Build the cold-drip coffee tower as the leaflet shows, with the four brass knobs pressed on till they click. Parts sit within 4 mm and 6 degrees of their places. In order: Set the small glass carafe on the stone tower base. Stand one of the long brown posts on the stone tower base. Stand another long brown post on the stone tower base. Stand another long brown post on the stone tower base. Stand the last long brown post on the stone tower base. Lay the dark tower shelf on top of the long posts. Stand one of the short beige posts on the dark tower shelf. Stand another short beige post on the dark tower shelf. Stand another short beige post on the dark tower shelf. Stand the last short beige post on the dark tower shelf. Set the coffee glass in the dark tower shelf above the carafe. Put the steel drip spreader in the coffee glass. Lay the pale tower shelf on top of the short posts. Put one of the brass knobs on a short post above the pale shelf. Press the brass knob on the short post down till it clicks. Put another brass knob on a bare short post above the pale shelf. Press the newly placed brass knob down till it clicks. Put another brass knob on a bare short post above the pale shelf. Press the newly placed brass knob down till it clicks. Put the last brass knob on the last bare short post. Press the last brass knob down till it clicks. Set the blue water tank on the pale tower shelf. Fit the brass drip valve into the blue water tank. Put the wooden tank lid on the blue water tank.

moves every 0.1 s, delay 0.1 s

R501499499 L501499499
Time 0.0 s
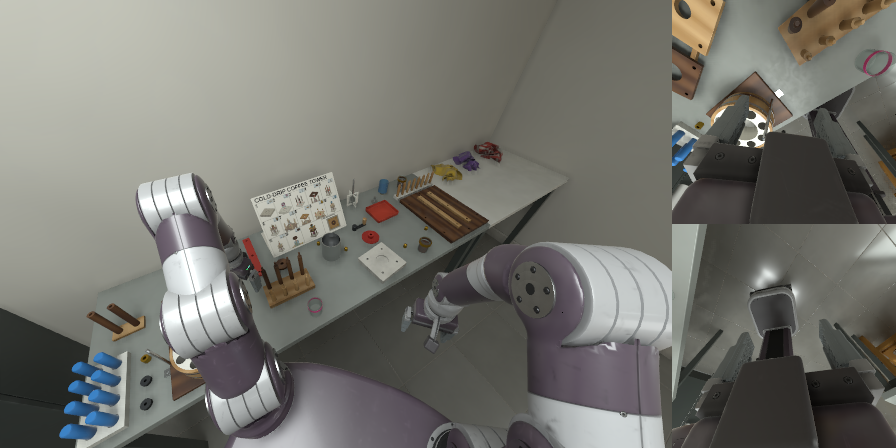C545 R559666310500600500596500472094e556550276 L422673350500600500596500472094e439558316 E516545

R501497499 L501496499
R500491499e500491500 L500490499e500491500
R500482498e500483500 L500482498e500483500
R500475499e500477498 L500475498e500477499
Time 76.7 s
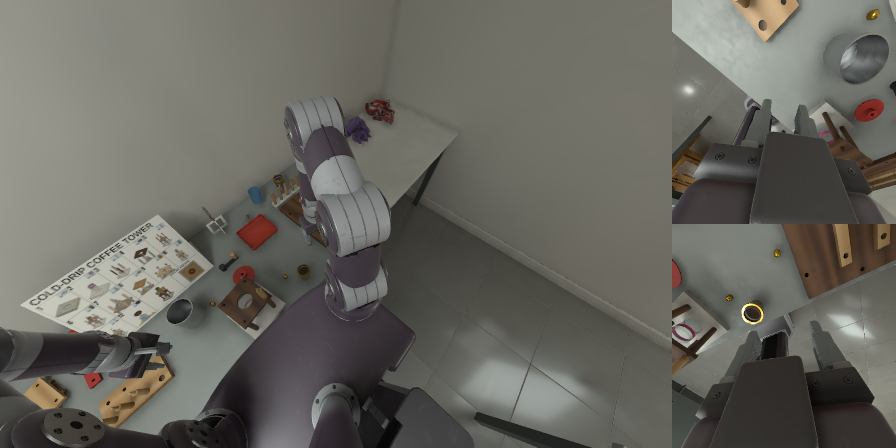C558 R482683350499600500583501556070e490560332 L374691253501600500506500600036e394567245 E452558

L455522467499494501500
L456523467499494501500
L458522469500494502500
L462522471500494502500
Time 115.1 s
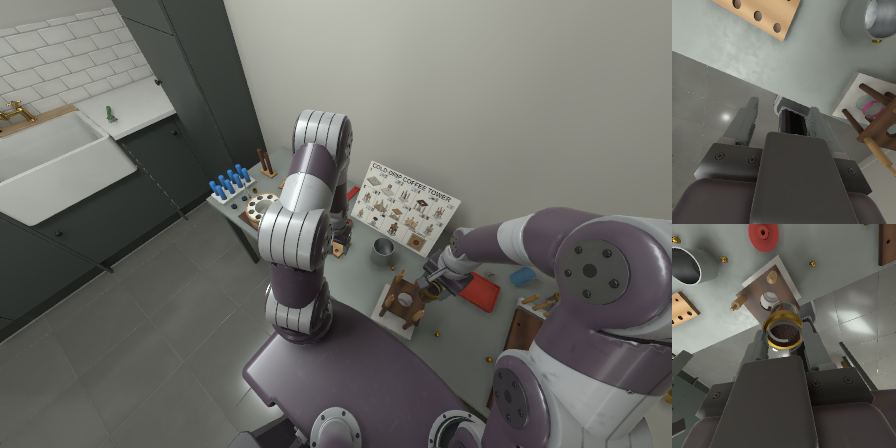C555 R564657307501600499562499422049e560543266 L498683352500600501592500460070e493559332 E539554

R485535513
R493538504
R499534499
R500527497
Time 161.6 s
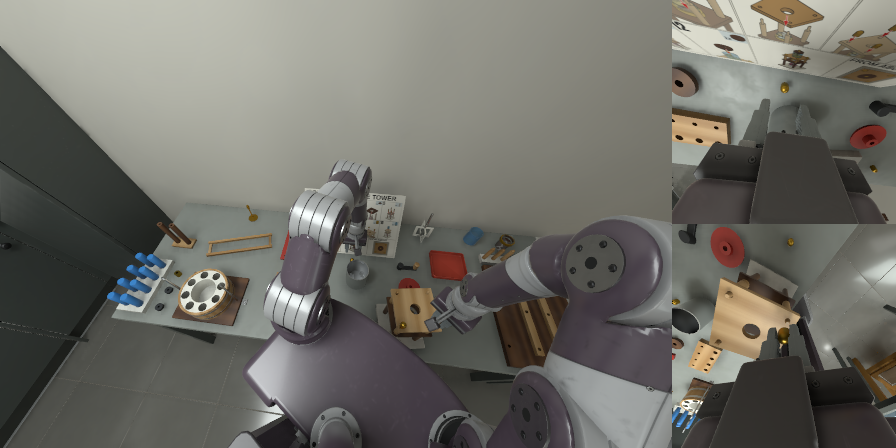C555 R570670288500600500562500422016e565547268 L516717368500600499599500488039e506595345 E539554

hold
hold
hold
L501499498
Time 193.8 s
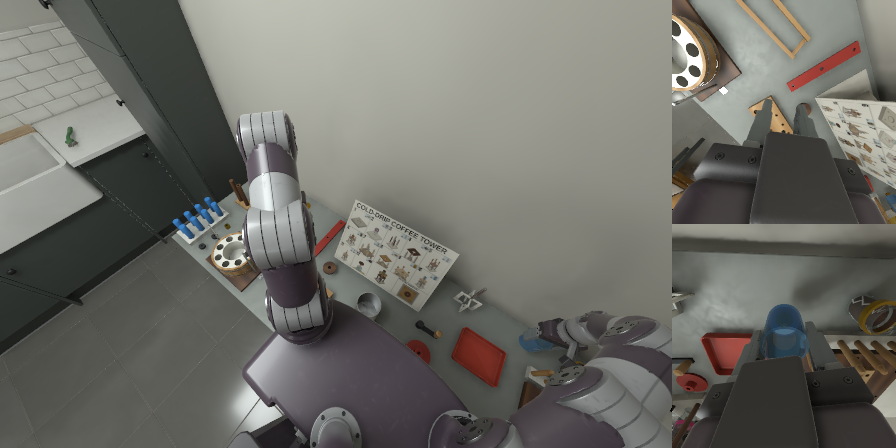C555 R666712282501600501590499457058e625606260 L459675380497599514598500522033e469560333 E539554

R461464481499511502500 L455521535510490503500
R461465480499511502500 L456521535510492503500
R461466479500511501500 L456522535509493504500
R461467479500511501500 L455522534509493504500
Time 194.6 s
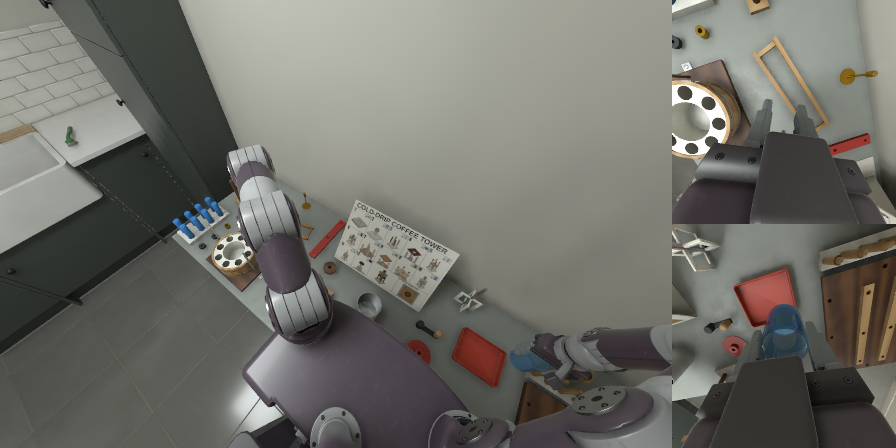C555 R633685265501600501573500432058e611567253 L423694410485593534591500542033e452587347 E539554

R460483480500510501500 L461522530508496504500
R466491482500508501500 L466520526507497504500
R476500487500506501500 L475516520506498504500
R486506491499505501500 L483512513505499503500
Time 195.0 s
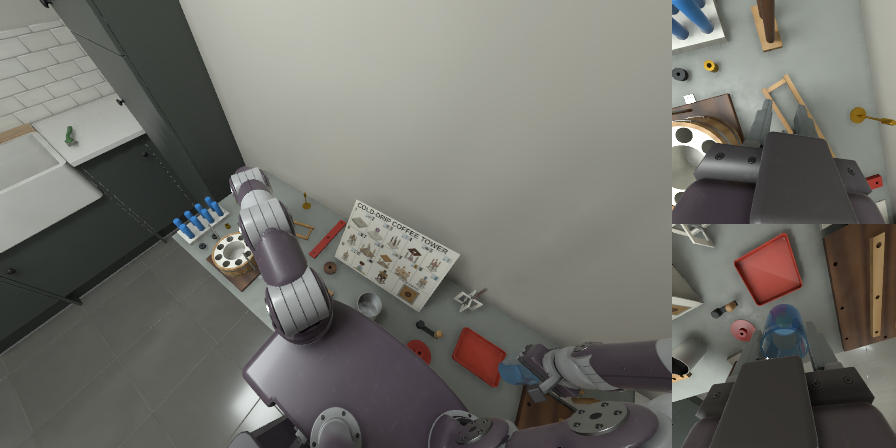C555 R619680258501600501564500423058e602557249 L408703422478588541588500547033e446606351 E539554

R494506495 L491505507
R498503497500501501500
hold
hold
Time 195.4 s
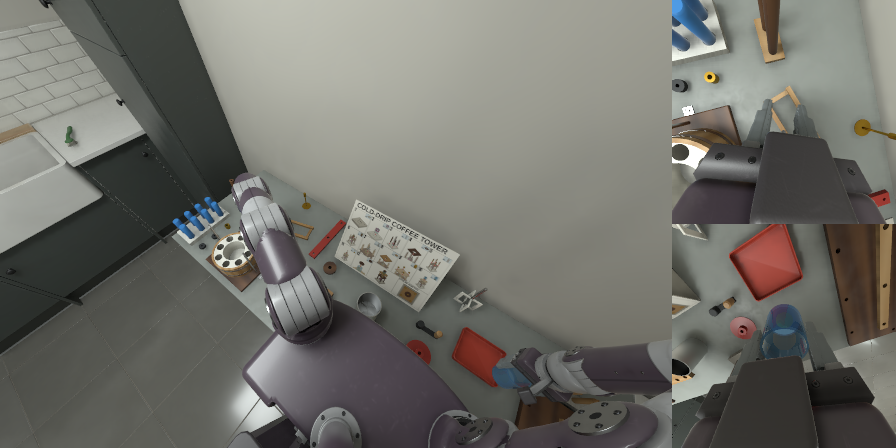C555 R616682256500600500561500421058e602558249 L404706425476587544588500548033e444614351 E539554

hold
hold
hold
R501499498
R502499497
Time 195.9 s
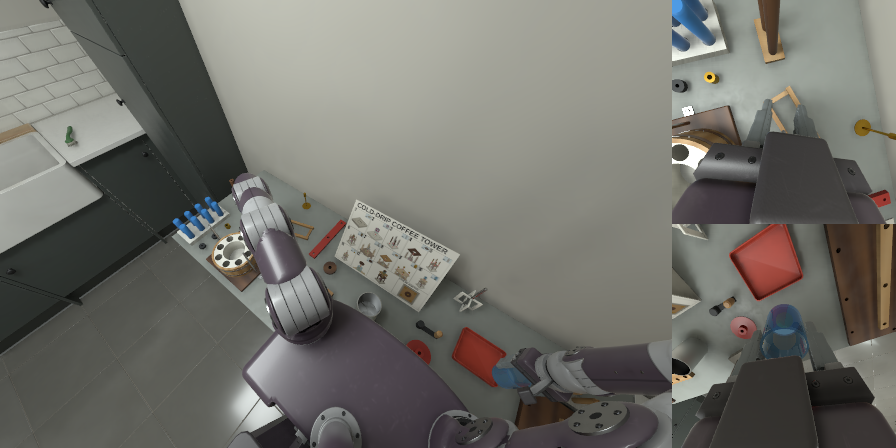C555 R616682256500600500561500421058e602558249 L404706425476587544588500548033e444614351 E539554

hold
hold
R500500499
hold
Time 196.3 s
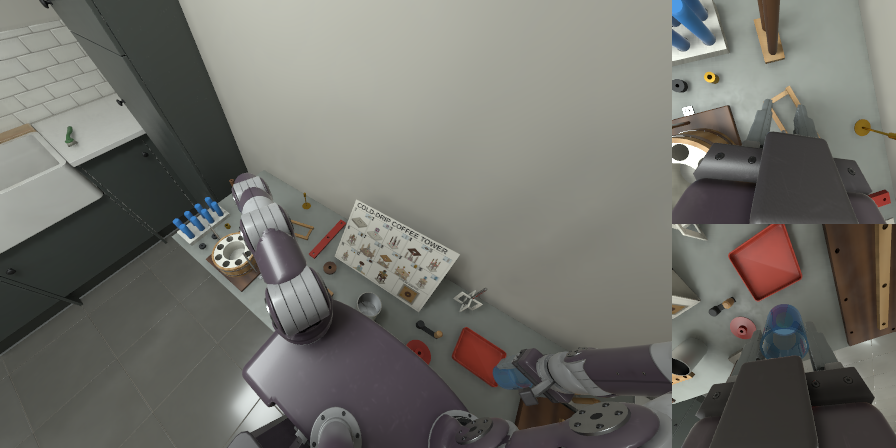C555 R616682256500600500561500421058e603558248 L404706425476587544588500548033e444614351 E539554

B498501497
B493505487
B485511472
B477516457
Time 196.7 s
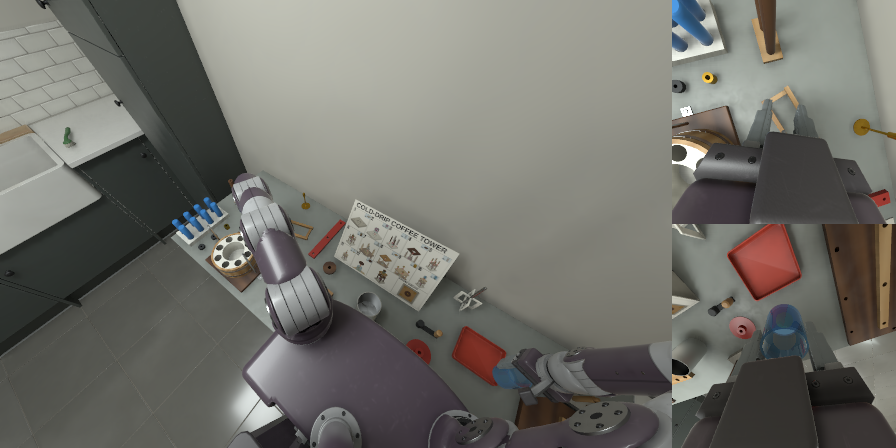C555 R616682256500600500561500421058e602558248 L404706424476587544588500548033e443614350 E539554

B471521445
B466525435
B463528428
B461529424
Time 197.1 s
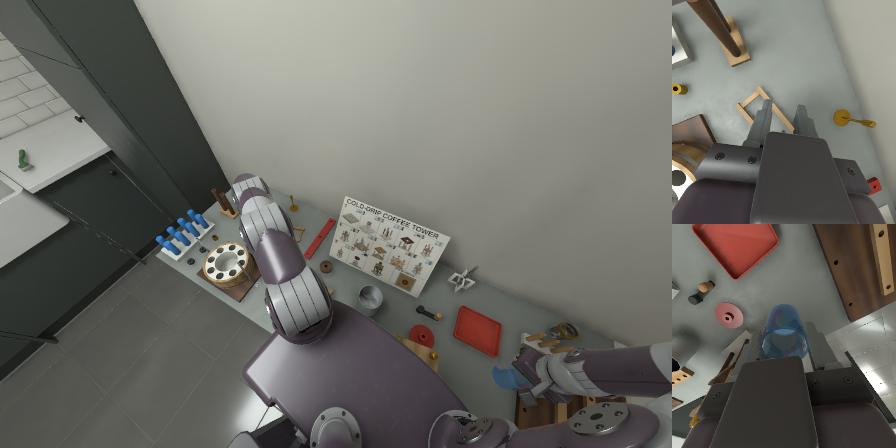C555 R616682256500600500561500421058e602558249 L403705425476586544588500548033e443613351 E539554

B462530424
B463529427
Re502499501 B466526434
B471521443
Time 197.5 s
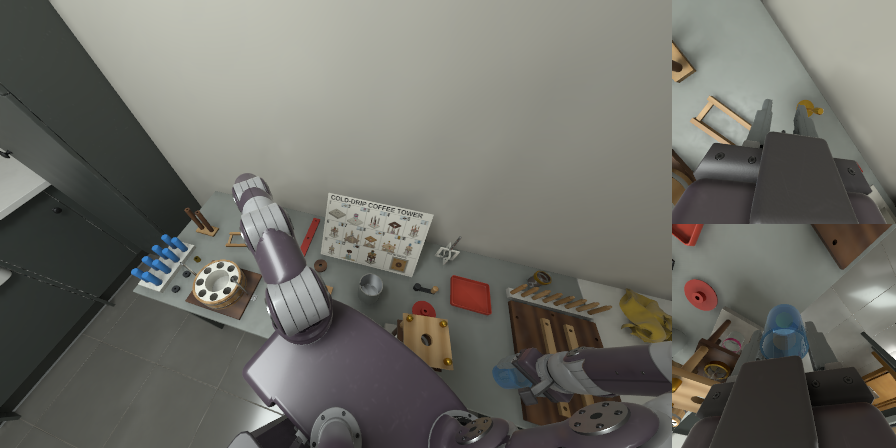C555 R616682257500600501561500421058e603558249 L404706425476587544588500548033e444614352 E539554

B477517455
R502501499500500500500 B484511469
R502500500 B492506485
hold
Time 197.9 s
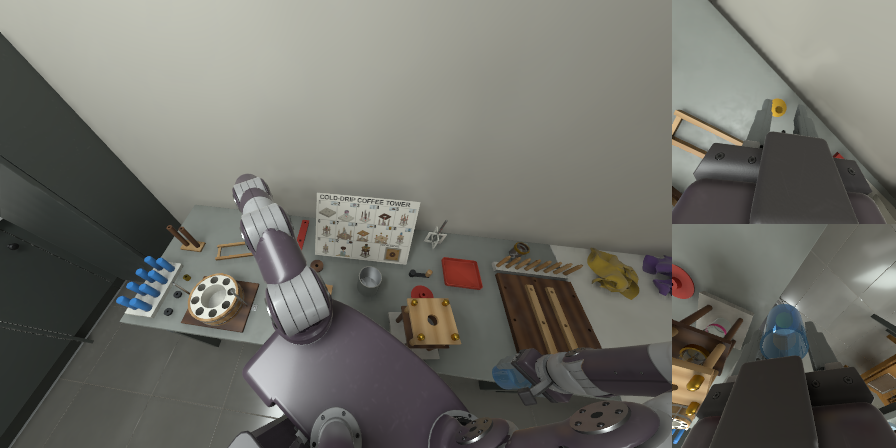C555 R617683256500600501561500421058e604559249 L405706425476587544588500548033e445614352 E539554

hold
hold
hold
hold
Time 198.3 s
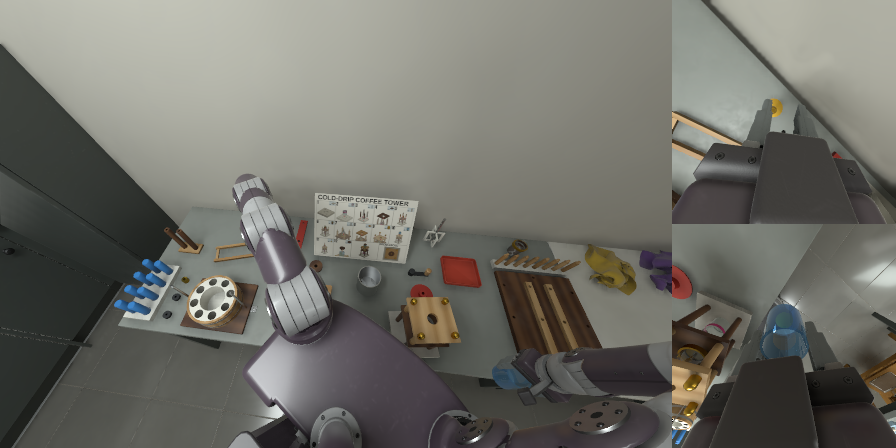C555 R616683256500600500561500421058e603559248 L404707425476587544588500548033e443614351 E539554

hold
hold
hold
hold
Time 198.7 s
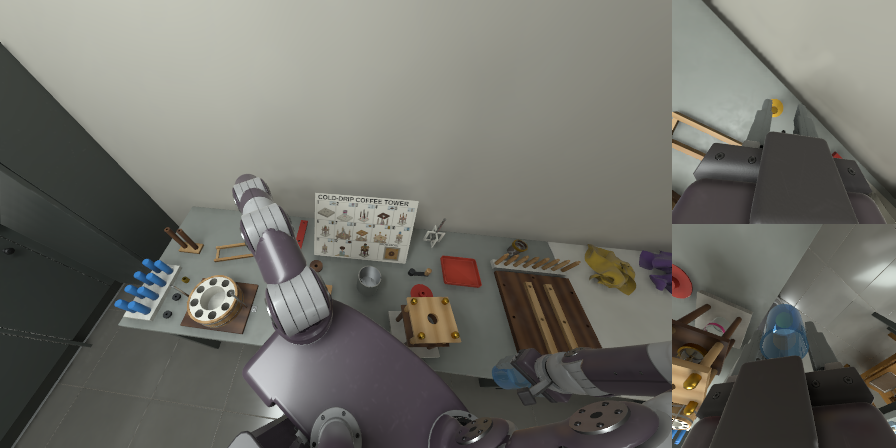C555 R616683256500600500561500421058e603559249 L404707425476587544588500548033e444614351 E539554

hold
L495497496
L491496494
L490497493
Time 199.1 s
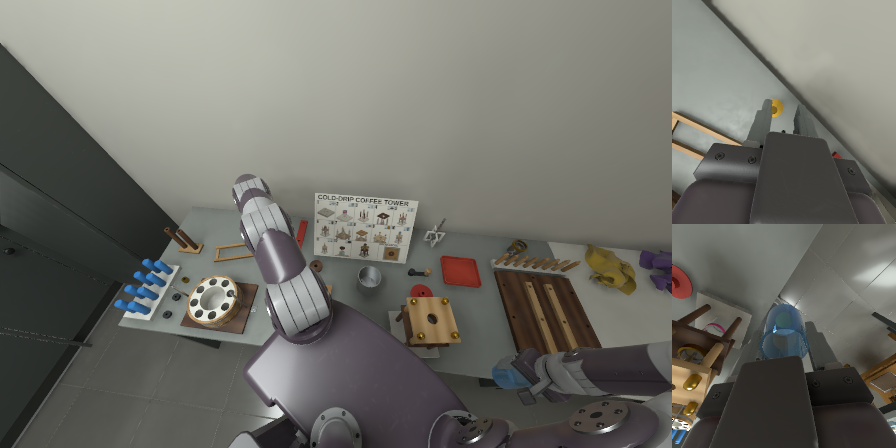C555 R616683256500600500561500421058e603559249 L403706424476587544588500548033e443614351 E539554

L492500494
L495500496
hold
hold
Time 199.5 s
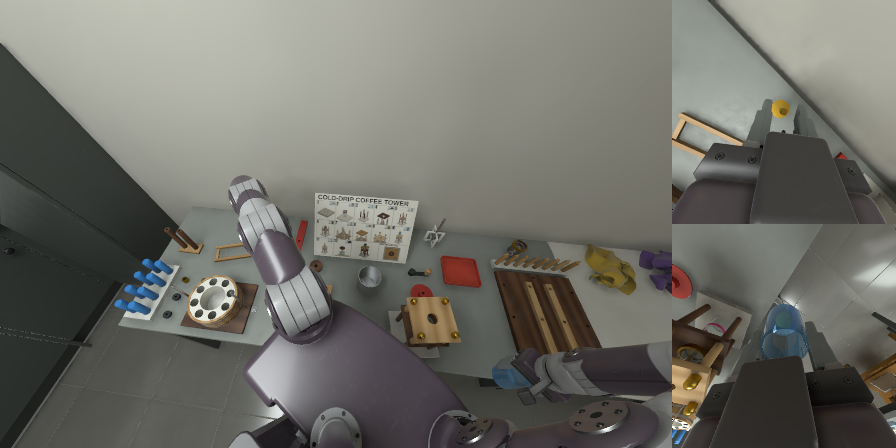C555 R616683256500600500561500421058e603559249 L400706423476587544588500548033e442614350 E539554

hold
R497488501500498500500 L502507501500499500500
R494476504500495500500 L502516503
R489465508500492500500 L501521502
